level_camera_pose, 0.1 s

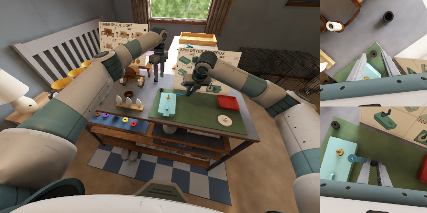R 184 451 514, 0 93 37, 100 0 0, 18. L -7 439 672, 0 100 0, 69 0 72, 46. Base. Camera 562, 0 75 66, 100 0 0
R546613379500593537600500500018 L498610418500600500569500572046 B500500500

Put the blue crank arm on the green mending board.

R553625376503593536600500491000
